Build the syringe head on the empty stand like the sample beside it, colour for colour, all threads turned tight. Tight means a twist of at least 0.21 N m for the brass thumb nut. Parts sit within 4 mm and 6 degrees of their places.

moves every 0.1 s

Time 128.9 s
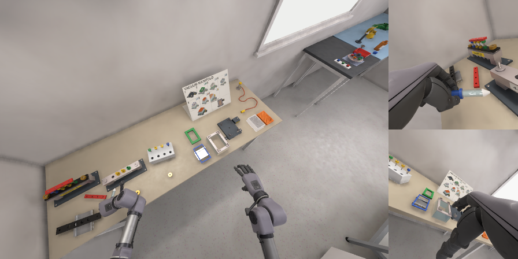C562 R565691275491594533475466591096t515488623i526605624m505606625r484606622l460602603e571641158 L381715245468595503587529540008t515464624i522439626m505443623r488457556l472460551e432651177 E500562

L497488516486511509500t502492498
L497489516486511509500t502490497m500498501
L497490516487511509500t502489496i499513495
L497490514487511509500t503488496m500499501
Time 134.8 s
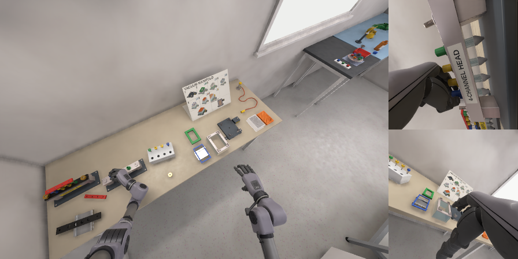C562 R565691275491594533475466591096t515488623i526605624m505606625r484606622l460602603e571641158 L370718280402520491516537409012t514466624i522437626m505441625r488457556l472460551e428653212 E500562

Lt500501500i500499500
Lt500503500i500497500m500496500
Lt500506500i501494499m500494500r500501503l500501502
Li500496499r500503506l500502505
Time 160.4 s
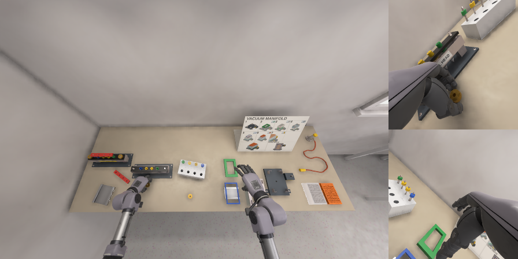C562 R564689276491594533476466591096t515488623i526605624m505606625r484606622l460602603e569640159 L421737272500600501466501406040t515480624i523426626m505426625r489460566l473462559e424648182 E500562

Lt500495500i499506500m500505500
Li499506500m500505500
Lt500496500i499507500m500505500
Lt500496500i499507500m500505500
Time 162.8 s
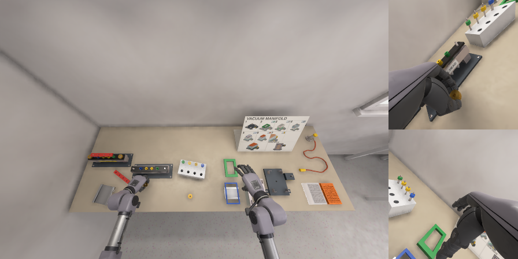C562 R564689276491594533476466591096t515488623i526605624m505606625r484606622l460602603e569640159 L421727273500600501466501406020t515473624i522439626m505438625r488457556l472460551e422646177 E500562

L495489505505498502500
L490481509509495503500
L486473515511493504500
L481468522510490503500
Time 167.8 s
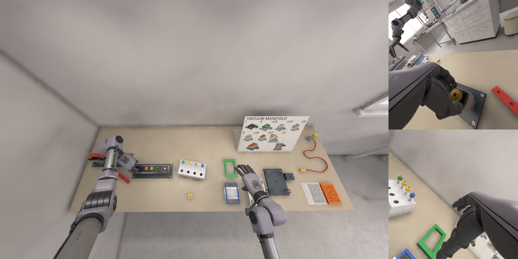C562 R564689276491594533476466591096t515488623i526605624m505606625r484606622l460602603e569640159 L400714296500600500419500559038t515480624i523427625m505428625r489460562l472461555e413638246 E500562

Lr500500504
Li500501500r500500503l500501504
Ll500501502
hold
L500500500500497500500
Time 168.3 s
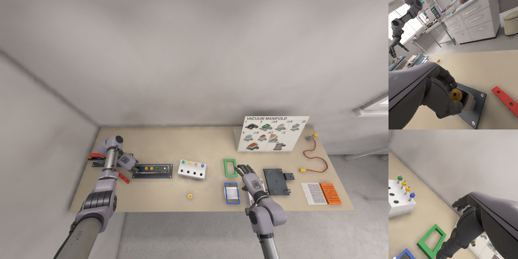C562 R564689276491594533476466591096t515488623i526605624m505606625r484606622l460602603e569640159 L400714296500600500419500559036t515479624i523428625m505428625r489460566l473462559e413638246 E500562

L500500500500477500500
L499500500501456501500
L499501499500444500500
L501500499501442499500
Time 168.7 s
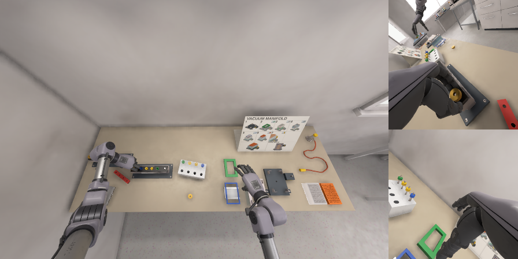C562 R563689276491594533476466591096t515488623i526605624m505606625r484606622l460602603e569640159 L400714296499600500401499511036t515479624i523428625m505428625r489460566l473462559e405640232 E500562

L502500501501442499500
L501500499501441499500
L501500500501441499500
L501500500501441500500
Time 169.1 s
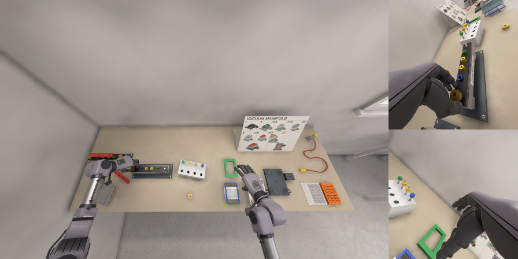C562 R563689276491594533476466591096t515488623i526605624m505606625r484606622l460602603e569640159 L400714296499600498425498434036t515479624i523428625m505428625r489460566l473462559e398641208 E500562

L501500501502443500500
L501499501502443500500
L501499501502444500500
L501499502501445501500
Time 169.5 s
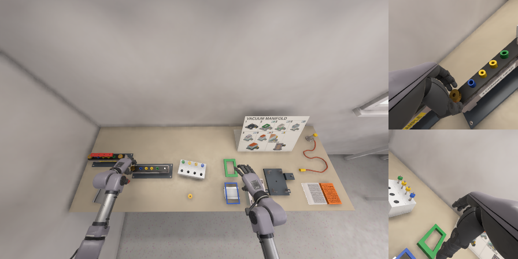C562 R563689276491594533476466591096t515488623i526605624m505606625r484606622l460602603e569640159 L400714296501600499495499400036t515479624i523428625m505428625r489460566l473462559e410646195 E500562

L501500502501443501500
L500500501501442501500
L500500501500441502500
L500500501500442502500i500501500m500501500
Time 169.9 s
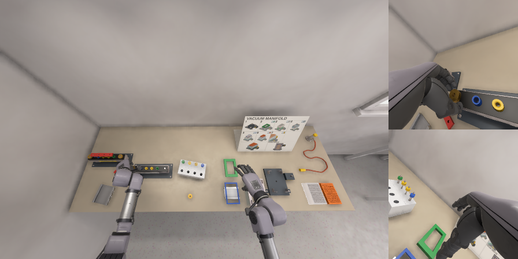C562 R564689276491594533476466591096t515488623i526605624m505606625r484606622l460602603e569640159 L400714296501600499570499429036t515479624i523428625m505428625r489460566l473462559e430653199 E500562

L500500501500442501500t500497500i500505500m500504500
L500500500500441501500t500496500m500505500
L500499500499442501500i500505500m500505500
L500499500499444501500t500497500i500505500m500505500
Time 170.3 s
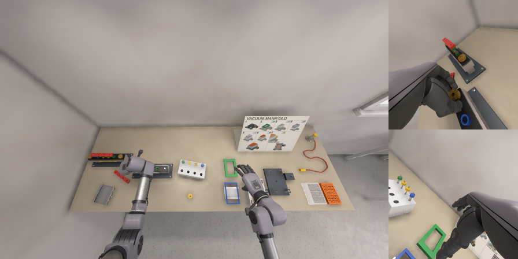C562 R564689276491594533476466591096t515488623i526605624m505606625r484606622l460602603e569640159 L400714296501600501600499504028t515475624i522433625m505433625r489460566l473462559e439653217 E500562

L500499500499460501500t500497500i500505500m500505500
Li500501500m500500499
L501501499499496500500t500497500m500500499
L501501499499501500500t500499501
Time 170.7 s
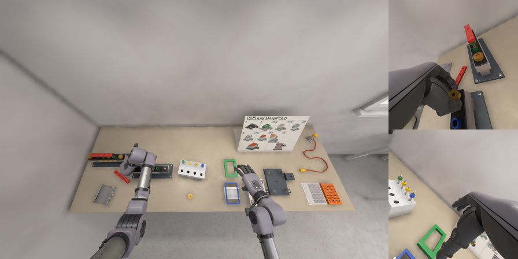C562 R564689276491594533476466591096t515488623i526605624m505606625r484606622l460602603e569640159 L400714296500600500592500538024t515473624i522435626m505433625r489460566l473462559e440651227 E500562

L500500500500519500500t500495499i499506499m500505499r500500499
L501500500500541500500t501487496i499510497m500509497r500500497l500500498
L501501499500554500500t502480493i499512496m500512496
L501500500500558500500t501481494r500500497l500500497
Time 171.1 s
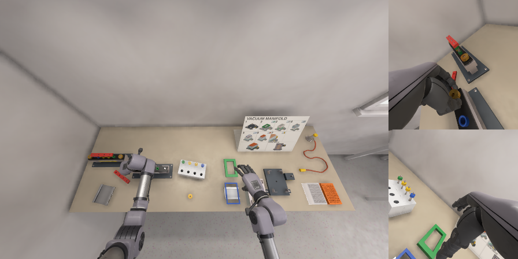C562 R564689276491594533476466591096t515488623i526605624m505606625r484606622l460602603e569640159 L400714296500600500600500492020t516471624i522437625m505436625r489460563l473462558e439653215 E500562

L501500500500559500500t500481494i499511497r500500497
L500500499501558500500l500500498
L500500499501559500500r500500497l500500498
L500500499501559500500
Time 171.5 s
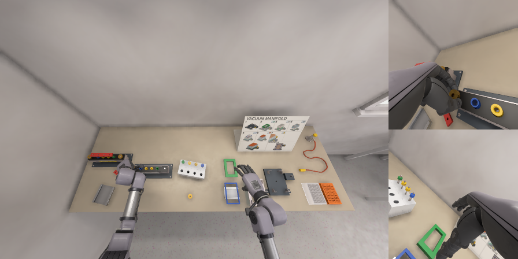C562 R564689276491594533476466591096t515488623i526605624m505606625r484606622l460602603e569640159 L400714296500600499561499421019t516471624i522438625m505436625r489460560l473462555e428652198 E500562

L500500500501558500500r500499497l500499498
L499500500500556499500
L499499500500557499500i499509497r500499498l500499498
L499499500500557499500
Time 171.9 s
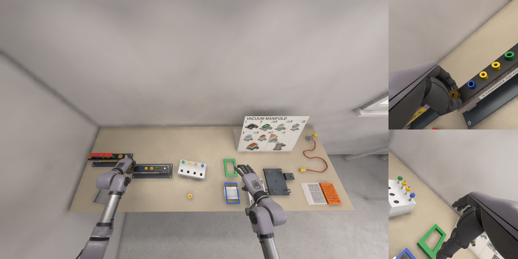C562 R564689276491594533476466591096t515488623i526605624m505606625r484606622l460602603e569640159 L401715296499600499484499401019t516472624i522439625m505437625r488459557l473461553e409646195 E500562

L499500501501556499500
L498500501500557499500r500499499l500499499
L498499501500558499500
L499499502500560499500
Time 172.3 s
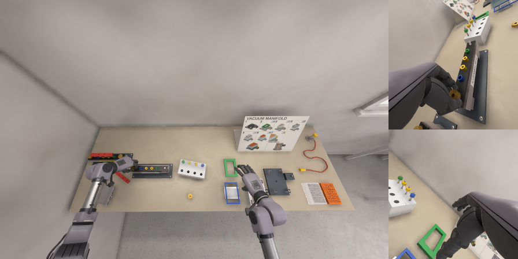C562 R564689276491594533476466591096t515488623i526605624m505606625r484606622l460602603e569640159 L400715295499600499418499442019t517472624i522439625m505437624r488458556l472460551e398641210 E500562

L499499502500560499500
L499499503500560499500
L500499503500558499500t498480494m500508497
L500499503499560500500t498481494
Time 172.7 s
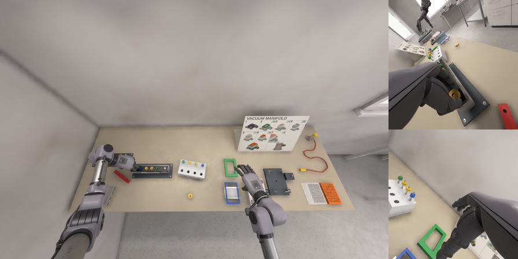C562 R563689276491594533476466591096t515488623i526605624m505606625r484606622l460602603e569640159 L400715295500600501403500523019t517471624i522438625m505437625r488457556l472460551e406640235 E500562

L501499503499544500500t499491498i500505499m500504499
L502498504499522500500t501500500i500501500m500501500
Lt501501500i500500499m500500499
L502499503500501500500t500501500i500500499
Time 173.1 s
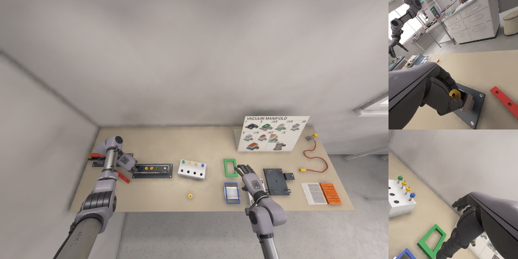C562 R563689276491594533476466591096t515488623i526605624m505606625r484606622l460602603e569640159 L400714295500600500419500559022t518473624i522437626m505436625r488457556l472460551e413638246 E500562

Li500499500m500499500
Lt499501499i500499500m500498500
Lt498505499i500495500m500495500r500500501l500500501
Lt498506500i501492500m500494501r500501505l500501504
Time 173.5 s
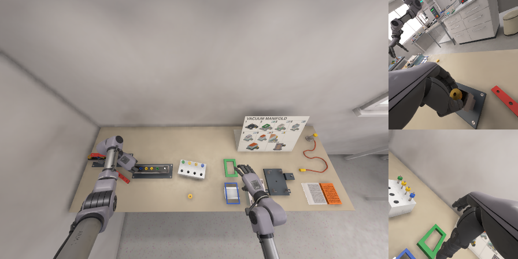C562 R564689276491594533476466591096t515488623i526605624m505606625r484606622l460602603e569640159 L400714296500600500419500559027t517475624i522434625m505433624r488457556l472460551e413638246 E500562

Lm500495501r500503506l500501504
Lt499501501i500497500r500502507l500501505
Lt499499500r500501505l500501504
Li500501500l500501503
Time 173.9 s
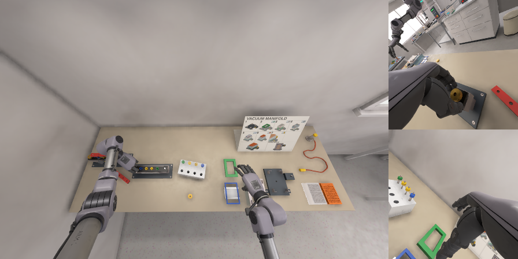C562 R564689276491594533476466591096t515488623i526605624m505606625r484606622l460602603e569640159 L400714296500600500419500559036t516479624i523427625m505429625r489460564l473461557e413637246 E500562

Lr500500502l500501502
hold
hold
L500500500500486500500
L500501500500463500500
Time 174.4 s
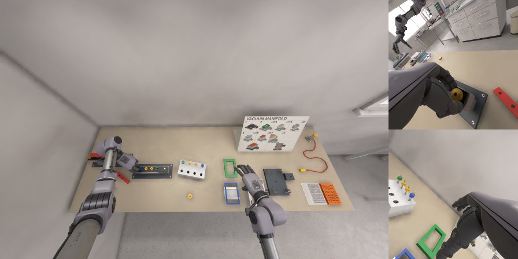C562 R564689276491594533476466591096t515488623i526605624m505606625r484606622l460602603e569640159 L400714296500600500412500547035t515478624i523428626m505428625r489460566l473462559e412638245 E500562

L499501499500447500500
L500500499500442500500
L502500500501440499500
L502500500501442499500
